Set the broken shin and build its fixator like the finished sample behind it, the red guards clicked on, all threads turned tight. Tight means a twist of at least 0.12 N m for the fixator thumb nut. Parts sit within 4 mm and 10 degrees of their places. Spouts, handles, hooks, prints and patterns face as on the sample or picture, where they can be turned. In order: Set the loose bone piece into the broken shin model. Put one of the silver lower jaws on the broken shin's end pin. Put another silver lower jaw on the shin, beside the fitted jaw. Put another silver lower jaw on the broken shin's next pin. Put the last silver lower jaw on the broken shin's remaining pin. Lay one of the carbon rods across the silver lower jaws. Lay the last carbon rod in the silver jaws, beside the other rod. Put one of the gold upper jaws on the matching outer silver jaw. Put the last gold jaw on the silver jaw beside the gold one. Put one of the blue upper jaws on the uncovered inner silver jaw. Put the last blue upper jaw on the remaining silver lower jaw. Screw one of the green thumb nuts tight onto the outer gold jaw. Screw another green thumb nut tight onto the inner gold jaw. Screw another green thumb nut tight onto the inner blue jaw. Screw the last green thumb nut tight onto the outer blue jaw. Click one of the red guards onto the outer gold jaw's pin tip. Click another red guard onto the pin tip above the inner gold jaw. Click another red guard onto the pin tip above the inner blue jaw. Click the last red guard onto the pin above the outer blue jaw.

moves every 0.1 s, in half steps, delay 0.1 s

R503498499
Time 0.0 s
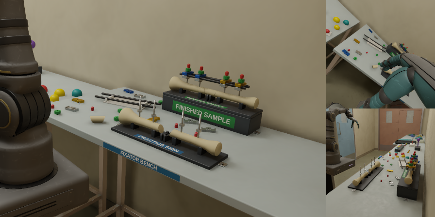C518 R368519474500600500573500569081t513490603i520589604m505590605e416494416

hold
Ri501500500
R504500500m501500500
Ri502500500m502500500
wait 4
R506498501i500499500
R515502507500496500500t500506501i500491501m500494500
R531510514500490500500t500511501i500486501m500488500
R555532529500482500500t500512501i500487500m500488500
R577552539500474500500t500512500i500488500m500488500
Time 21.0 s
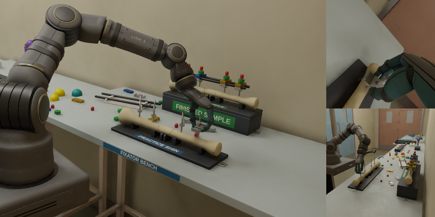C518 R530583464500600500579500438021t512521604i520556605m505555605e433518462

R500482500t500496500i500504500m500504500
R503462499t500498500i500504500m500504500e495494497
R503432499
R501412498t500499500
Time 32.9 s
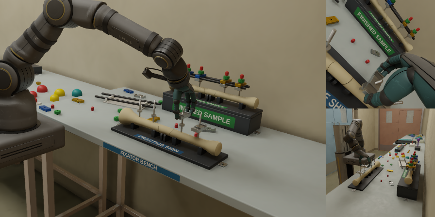C518 R518578474504600498562499579048t513508604i520569605m505568605e430510474

R499516502
hold
hold
R502500501
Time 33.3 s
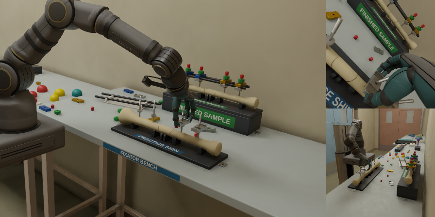C518 R518583474504600498562499579048t513508604i520569605m505568605e431511474

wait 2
Rt500509499i500497500m500495499
R499502502t500503500i500499500m500498500
Rt500499500i500501500m500501500
Rt500499500i500501500m500501500
R502500501t500498500i500502500m500502500
R502496501t500498500i500503500m500503500
R502482501t500496500i500505500m500506500
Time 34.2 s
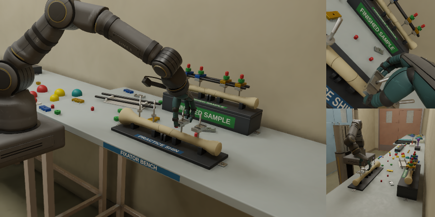C518 R518583474504600498562499579052t513506604i520571605m505570605e431511474

R500462500t500497500
R501432503t500499500i500503500m500503500
R505412508500504500500t500499500i500502500m500502500
R515418521500514500500t500499500i500502500
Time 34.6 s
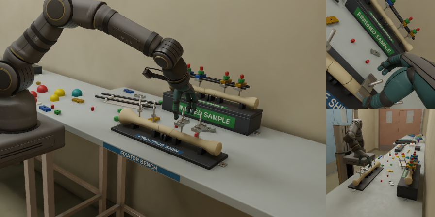C518 R518575474504600498562499579060t513503604i520575605m505575605e430509474

R527442537502526501500
R535478554502536501500m500501500
R541504560503542499500
R543526564503544499500
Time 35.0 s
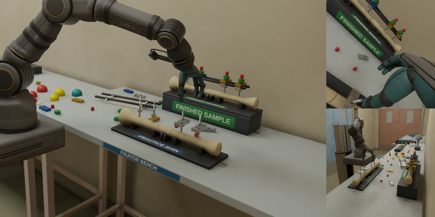C518 R523566481503600498574499567062t513502604i520577605m506577605e428508478

R544536562503544499500
R544544562502544501500
R544548562502544501500
R543554564502544501500
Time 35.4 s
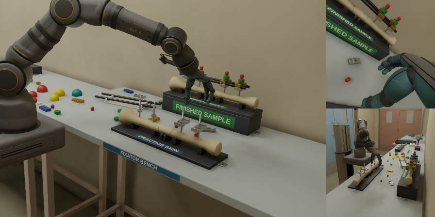C518 R531572492502600498590499544062t513502604i520577605m506577605e431509485

R543558564502544501500
R543562564502544501500
R543564561502544501500
R543568561502542501500
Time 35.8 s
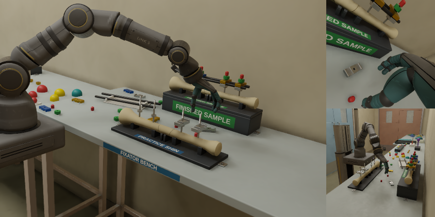C518 R538583504500600499598500517062t513502604i520577605m506577605e436517496

R540568557501540498500
R532560547501532498500
R521544531500522500500
R510524515500512500500
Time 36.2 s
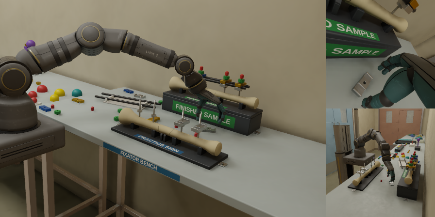C518 R545595513500600500600500494062t513502604i520577605m506577605e441531507

hold
hold
hold
hold
R500508500
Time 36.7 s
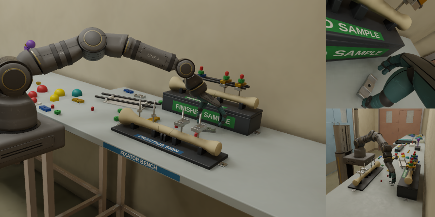C518 R546597515500600500600500491062t513502604i520577605m506577605e443535508

R500516500
R500522500500498500500
R500524500t500503500i500496500m500497500
R500524500t500506500i500494500m500495500
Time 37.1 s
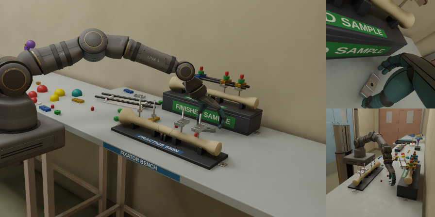C518 R546600515500600500600500491062t513502604i520577605m506577605e443536508

R500520500i500494500m500495500
R500512500t500505500i500494500m500495500
Rt500505500i500495500m500495500
Rt499500500i500499500m500495500
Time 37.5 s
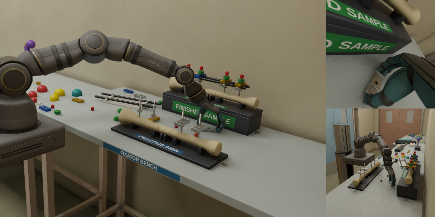C518 R546603515500600500600500492050t513507604i520570605m505571605e443537508

Rm500498500
Rt500505500i500498500
Rt501510500i500496500m500497499
Rt501513499i500494500m500496499
R500498500m500495499
R500484500t501512499i499493500m500494499
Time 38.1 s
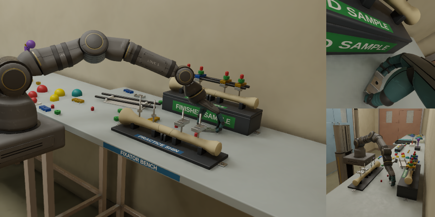C518 R546603515500600500600500492048t513509604i520569605m506569605e443537508

R495468497500498500500
R478444489500488500500
R457432479500476500500
R439422470500464500500e451394466
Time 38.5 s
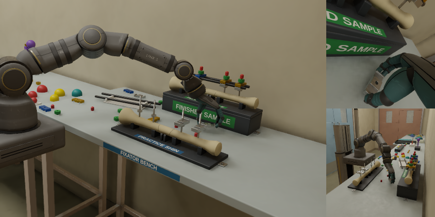C518 R544597513500600500600500496048t513509604i520569606m506569605e442533508

R425422466500458500500
R420424466500454500500
R418428465502454501500
R420432463501454503500
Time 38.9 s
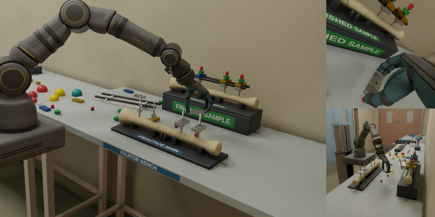C518 R530583507501600500598499522048t513509604i520569606m506569605e432514500

R420436463499454502500
R421440464499454502500
R421444464499454502500
R421450464501454503500
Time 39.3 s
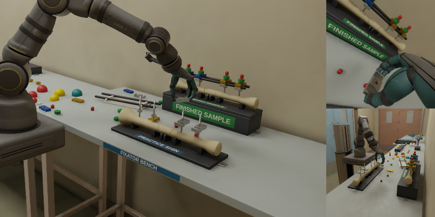C518 R516572500501600500587499548048t513509604i520569606m506569605e421502488

R421458464502454501500
R422474462502456501500
R429490467499458502500
R447510475499470502500
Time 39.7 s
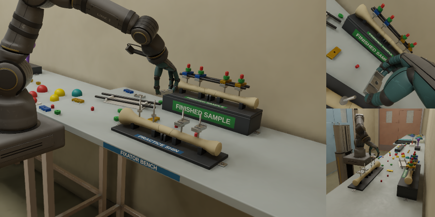C518 R501565493501600500571499571048t513509604i520569606m506569605e411497482

R469524486499482502500
R487524494501492503500
hold
hold
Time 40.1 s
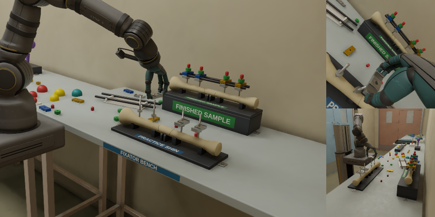C518 R496568491500600500562500579048t513509604i520569606m506569605e409497481

hold
R503500499503500502500
R503502499509500505500
R503508499509500505500
R503514499
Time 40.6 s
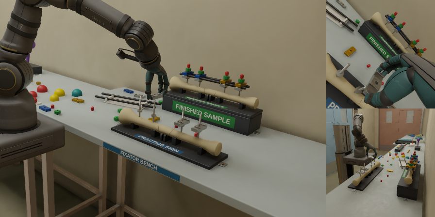C518 R496569491499600502562499579048t513509604i520569606m506569605e410497481

R500526500502500501500
R500538500
R500550500
R502556501
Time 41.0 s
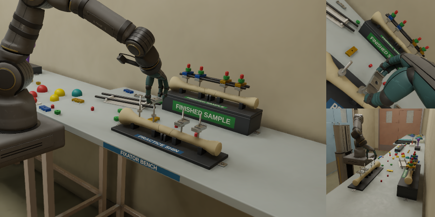C518 R496573491497600505562498579048t513509604i520569606m506569605e412498480

R502550501
R502536501
R500518500
hold
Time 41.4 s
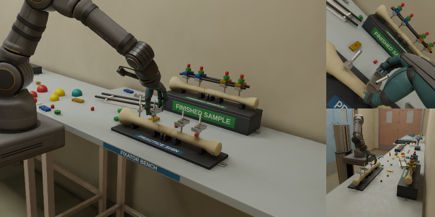C518 R496582491497600505562498579048t513509604i520569606m506569605e416500480

hold
hold
R502502501t500506500i500497500m500497500
Rt500501500i500499500m500499500
Rt500499500i500501500m500501500
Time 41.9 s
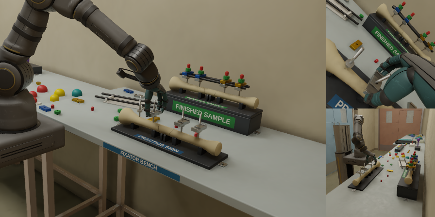C518 R496583491497600505562498579049t513508605i520569606m506569605e416500480

Rt500499500i500502500m500502500
Rt500498500i500503500m500503500
R500496500t500497500i500503500m500503500
R499480502t500496500i500504500m500504500
R499460502
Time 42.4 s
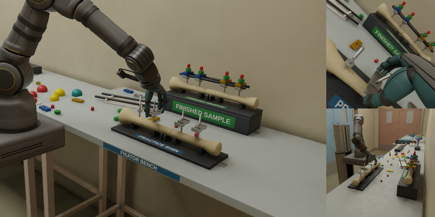C518 R496583491497600505562498579054t513506605i520572606m506572605e416500480

R500438504
R499426513t500503500i500498500m500497500
R496434545500498500500t500509500i500493500m500491500
R491456581500496500500t500512500i500490500m500488500
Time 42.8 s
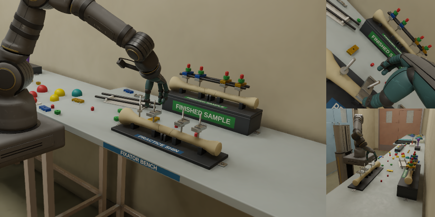C518 R496573491497600505562498579059t513503605i520575606m506574605e412498480

R487480611498494499500t500510500i500490500m500495500
R482498627498494499500t500504500i500495500m500495500
R481510631498494499500t500503500i500497500
R481516631500494500500i500497499m500496499
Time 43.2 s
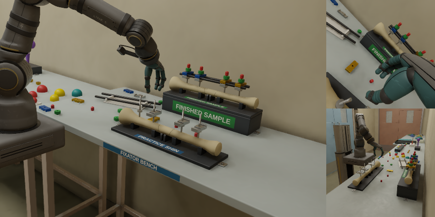C518 R493568509498600504559498580037t513515605i520564606m506565605e407496483

R481520631501494498500t500501500i500499500m500499500
R481524631499494497500
R482528630498494499500
R482528630498494499500
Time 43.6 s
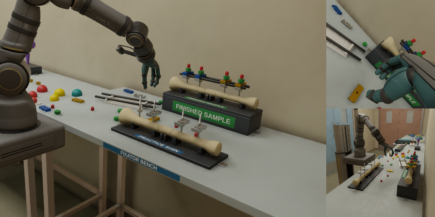C518 R489571533498600503556498583034t513516605i520562606m506562605e408497488

R482530630500494500500
R482532630501494498500
R483534628499494497500
R483536628499494497500
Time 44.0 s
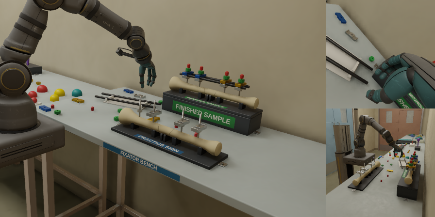C518 R486577556498600502553499585034t513516605i520562606m506562605e413500496

R483538625498494499500
R483540625500494500500
R483540625499494497500
R483542625499494497500
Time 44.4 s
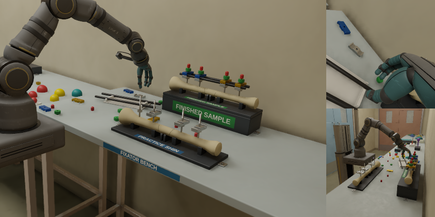C518 R482584580499600501550500587034t513516605i520562606m506562605e417507508

R483546621499494497500
R484548612500494500500
R489544584
R493536554
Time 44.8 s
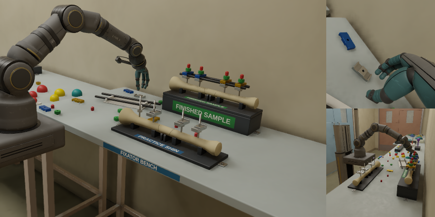C518 R478592602500600500546501589034t513516605i520562606m506562605e420519522

R499522525
hold
R502500501
hold
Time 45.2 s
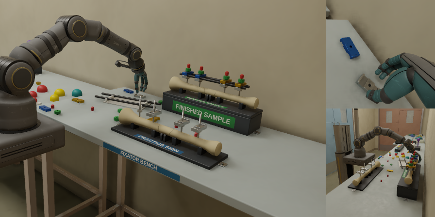C518 R477597609500600500546500589034t513516605i520562606m506562605e420526527

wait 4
R501498498
hold
hold
R501508498500498500500
R501516498
R501522498
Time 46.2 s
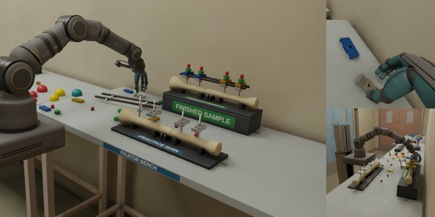C518 R477597609500600500546500589034t513516605i520562606m506562605e421526527

R501524498t500503500i500496500m500497500
R501524498t500505500i500494500m500495500
R501520498i500494500m500494500
R500512500t500505500i500493500m500494500
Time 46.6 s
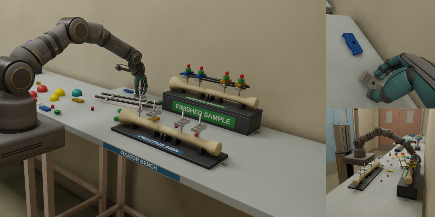C518 R478602609500600500545500589029t513518605i520559606m506560605e422527528

Rt499505500i500493500m500494500
Rt499505500i500493500m500494500
Rt500501499i500497499m500499499
Rt501506498i499497498m499498498
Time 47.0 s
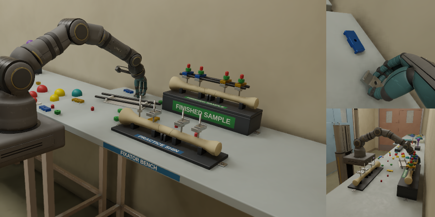C518 R478603609500600500545500589019t512521605i521553606m506554606e422528528

Rt502511497i499496498m499497498
Rt502513497i499495498m499495498
R501496498i499494498
R501484498
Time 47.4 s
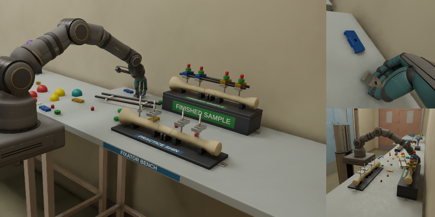C518 R477603609500600500545500589018t513522604i520552605m505553605e422528528

R501470494500502500500
R502458473500512500500
R503454445500524500500
R503452422500536500500
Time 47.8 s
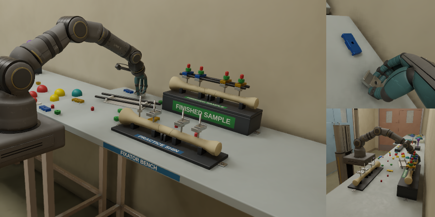C518 R478599608500600500547500588018t513522604i520552605m505553605e421525527

R505454407500542500500
R505456403500544500500
R506458401500546500500
R506460401497546501500e435456480
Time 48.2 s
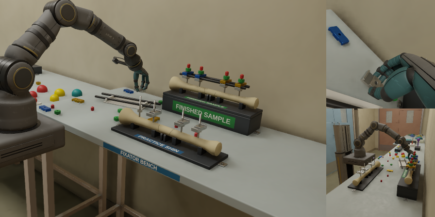C518 R478591592500600501567499574018t513522604i520552605m505553605e412512521

R506462401497548501500
R504462400498548499500
R504464400500548500500
R507464399500546500500
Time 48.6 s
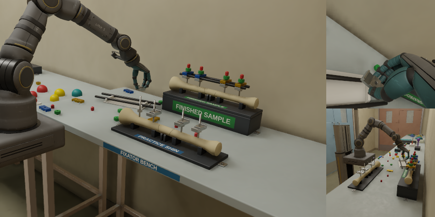C518 R480584574500600500586500552018t513522604i520552605m505553605e401505516

R507466399499546502500
R506466401497546501500
R506466401497546501500
R506468401498546499500
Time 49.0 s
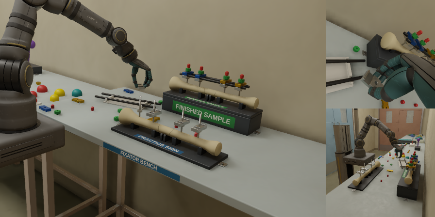C518 R481578556500600501597500525018t513522604i520552605m505553605e393500511

R506470401498548499500
R506470401498548499500
R508470402497548501500
R506472401497546501500
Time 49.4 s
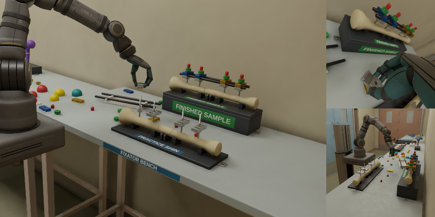C518 R482573538500600501600500496018t513522604i520552605m505553605e388499508

R506474401498546499500
R505476403498546499500
R506480401500546500500
R505486403500546500500
